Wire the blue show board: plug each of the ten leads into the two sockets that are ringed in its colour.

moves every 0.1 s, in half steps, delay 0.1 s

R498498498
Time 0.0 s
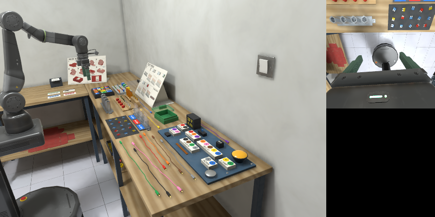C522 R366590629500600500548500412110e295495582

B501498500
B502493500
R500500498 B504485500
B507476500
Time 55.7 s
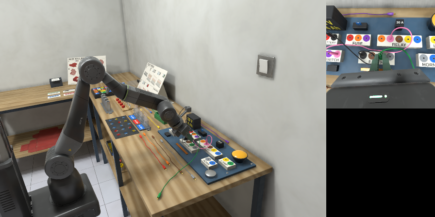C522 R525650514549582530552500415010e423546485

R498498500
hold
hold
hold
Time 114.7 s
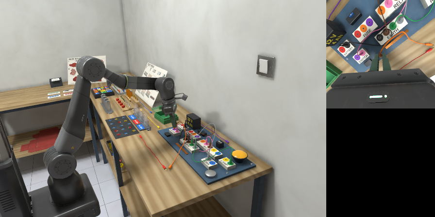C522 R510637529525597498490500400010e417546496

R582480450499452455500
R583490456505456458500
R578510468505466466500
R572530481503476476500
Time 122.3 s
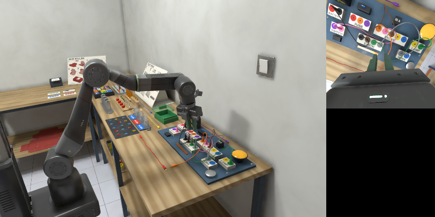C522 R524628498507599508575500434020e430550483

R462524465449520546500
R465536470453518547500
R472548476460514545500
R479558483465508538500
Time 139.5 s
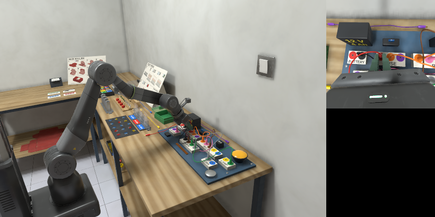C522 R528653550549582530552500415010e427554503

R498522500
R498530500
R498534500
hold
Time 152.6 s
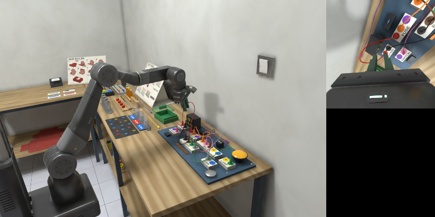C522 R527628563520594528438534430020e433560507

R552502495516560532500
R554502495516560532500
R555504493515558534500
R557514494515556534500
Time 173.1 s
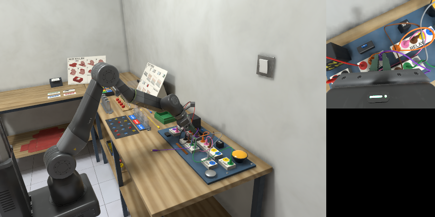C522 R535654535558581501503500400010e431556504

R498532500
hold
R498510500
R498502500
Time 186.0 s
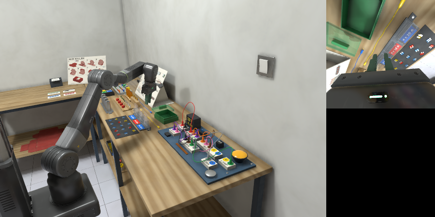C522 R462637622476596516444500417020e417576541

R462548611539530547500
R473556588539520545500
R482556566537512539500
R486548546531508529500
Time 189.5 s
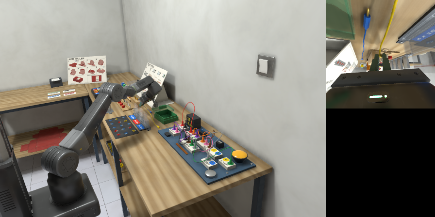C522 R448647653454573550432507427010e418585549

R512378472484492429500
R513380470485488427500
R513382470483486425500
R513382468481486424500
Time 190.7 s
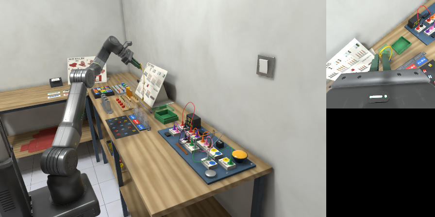C522 R456573636577563512496523403010e387570547

R524398427466498448500
R532430400476498470500
R536460381485498493500
R537484373494500509500
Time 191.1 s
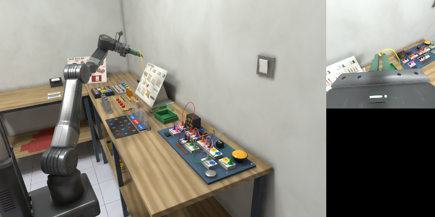C522 R461555619592538503502501400010e386554529

R535496373499500516500
R535500373499500516500
R535498373498500518500
R535500373498502518500
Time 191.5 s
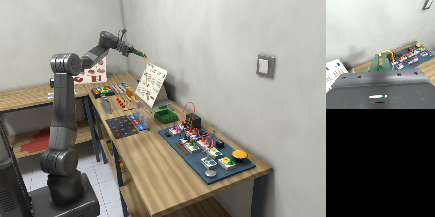C522 R469554592588547502503500400010e386541504

R535498373500502518500
R535498373500500518500
R535498373501500516500
R535498373499502516500
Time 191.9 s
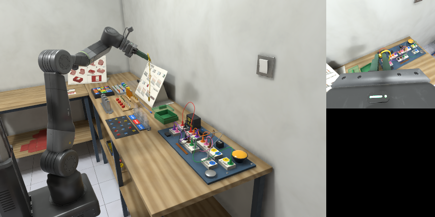C522 R477554566581559502503500400010e383535485

R535498373499502516500
R537498373498500518500
R537498373498500518500
R535498375499502516500
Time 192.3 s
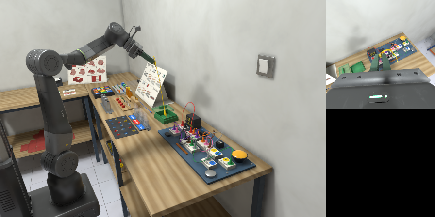C522 R485554539573568502503500400010e380534473

R535500375499502516500
R535500375499500516500
R537504377499500516500
R538514377499502516500
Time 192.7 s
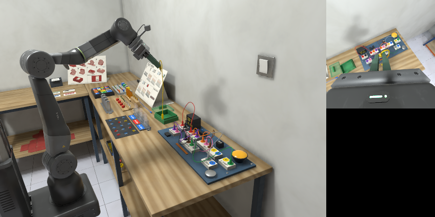C522 R493554512564577502503500400010e377534469

R538540389499502514500
R534572409500500510500
R529600433499500506500
R527614451
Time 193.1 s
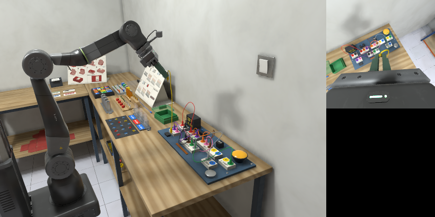C522 R500565490557582502503500400010e379534469

R526622463
R527624469
R535620481
R547616500
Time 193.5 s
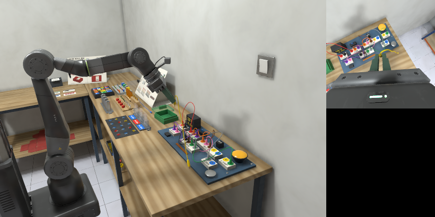C522 R506591482557582501503500400010e384534470

R561608519
R572598538
R579586550
R581580552
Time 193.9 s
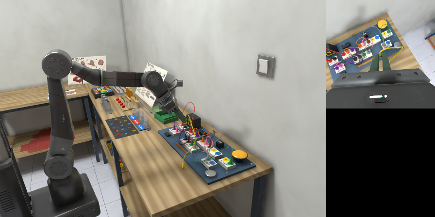C522 R520614487556583501503500400010e403538476

R578578547
R572574538
R564568528
R557562518
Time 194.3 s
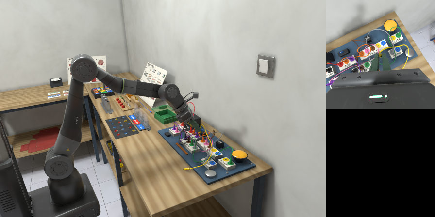C522 R537631496556583501503500400010e422546484

R549558510
R540554504
R530546502
R522540501
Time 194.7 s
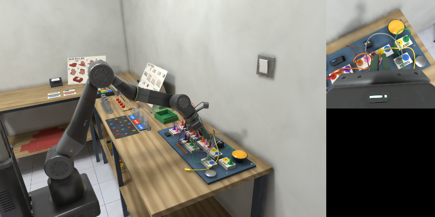C522 R547643499556583501503500400010e434553487

R516530501
R512522501
R506512499
hold
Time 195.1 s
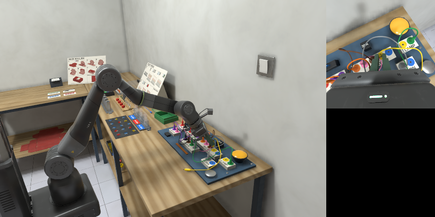C522 R551650499557582501503500400010e438556488

R498500500
hold
hold
hold
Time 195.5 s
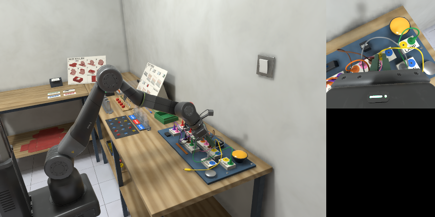C522 R551650499557582501503500400010e438556488

hold
R498496502
hold
hold
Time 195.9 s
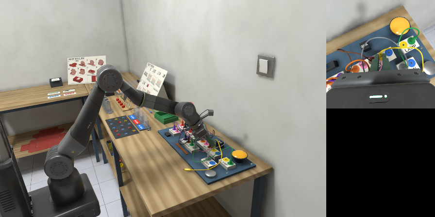C522 R551650499557582501503500400010e438556488

hold
hold
hold
hold
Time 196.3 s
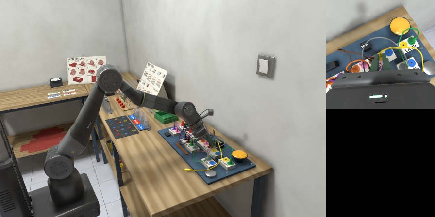C522 R551650499557582501503500400010e438556488

hold
R498502502
R500506502
R500510500
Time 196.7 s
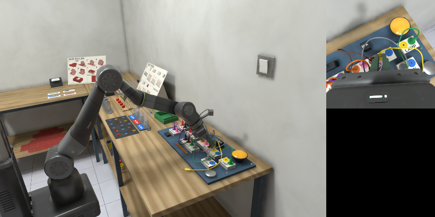C522 R551650499557582501503500400010e438557488

R498510500
R496514499
R498520500
R498526500
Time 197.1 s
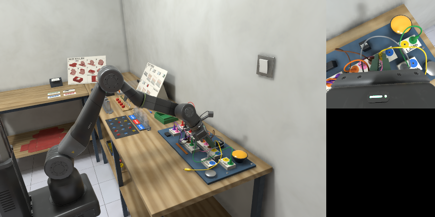C522 R551653499557582501503500400010e439557488

R498530500
R498530500
R498520500
R498510500
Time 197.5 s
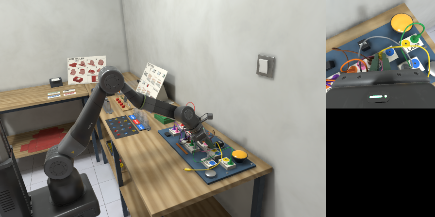C522 R551655499558581502503500400010e440558489

R498502500
R498500500
hold
hold
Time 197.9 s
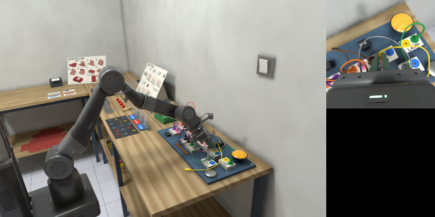C522 R551655499557582501503500400010e440558489

hold
hold
hold
hold
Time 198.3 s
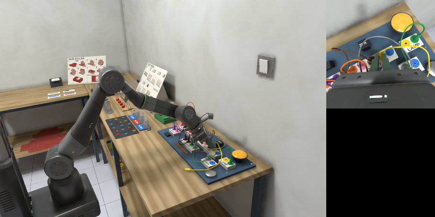C522 R551655499557582501503500400010e440558489

hold
hold
hold
hold
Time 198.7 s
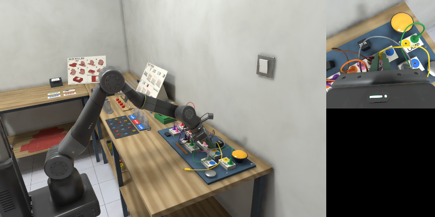C522 R551655499557582501503500400010e440558489

R498500500500500500511
hold
hold
hold
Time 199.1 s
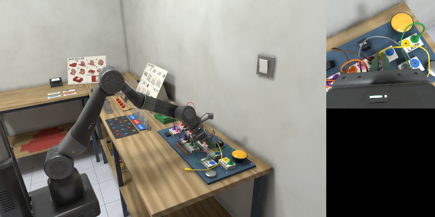C522 R551655499557582501503500400013e440558489

R496496501
R485480501
R471460500500500502500
R453434498501500506500
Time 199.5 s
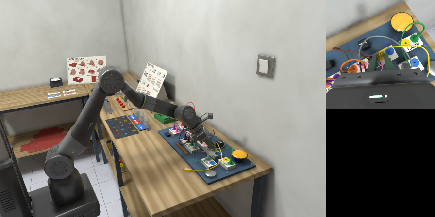C522 R549653499557582501503500400021e437555488

R441412498500502510500
R433402490500506518500
R428406483500512529500
R440430467502522539500
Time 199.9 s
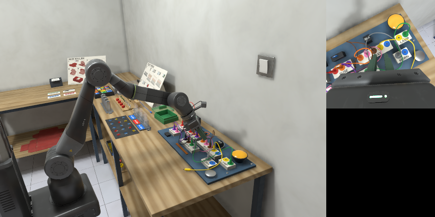C522 R537635498548588500500500400021e423547484

R455460452504532548500
R472486441507540553500
R479500436511542552500
R481508437514542550500
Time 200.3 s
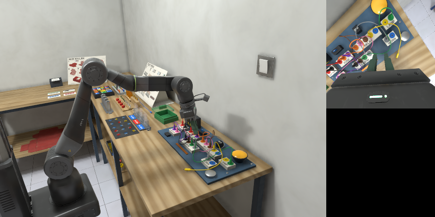C522 R528627488515599496476500403021e431550481

R481512437518542549500
R482524439521538545500
R485538444523532544500
R487550456524522540500
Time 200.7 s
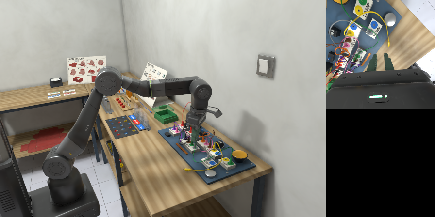C522 R525631474482598511449500414021e446560473

R490556469522512533500
R492548480515506524500
R494536489511504517500
R495520495506502509500
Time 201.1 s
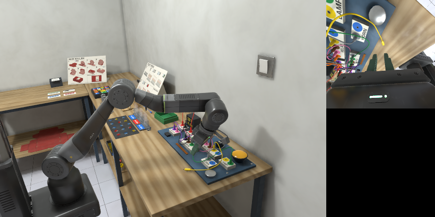C522 R523642468463589527442500419021e456570467

hold
hold
hold
R489522502503488503497
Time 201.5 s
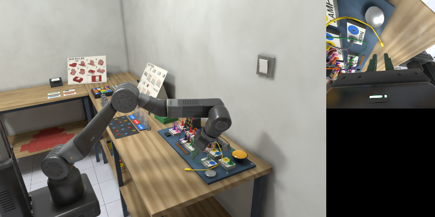C522 R523644468460587528441499419021e457571467

R483546504507478508500
R480558506506478509500
R480552506504482509500
R482546506503488507500
